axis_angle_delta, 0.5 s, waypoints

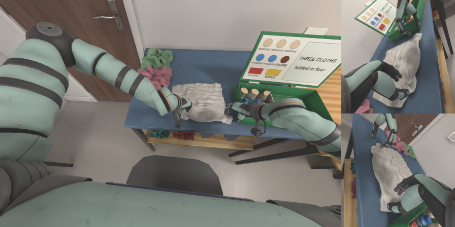R 387 -235 874, 1 0 -100, 80 60 1, 31, tips 13 17 105, 18 61 106, 4 61 105. L 390 -22 873, 1 0 -100, -73 68 -1, 31, tips 13 -17 105, 18 -60 105, 4 -61 105. Base. Head 6 54. Camera 132 6 1341, 46 6 -88, 10 -99 -1

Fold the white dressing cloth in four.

right position: 4.9 1.2 3.4; rotation: 0.02 0.01 -1.00 19.3; gripper: 3.1; thumb: 0.0 -0.1 -0.1; index: 0.0 0.1 0.0; middle: 0.0 0.0 0.0
left position: 3.5 3.4 3.4; rotation: 0.00 0.05 1.00 21.6; gripper: 3.0; thumb: 0.0 0.0 0.0; index: 0.0 0.0 0.0; middle: 0.0 -0.1 0.0
base: 0.0 0.0 0.0
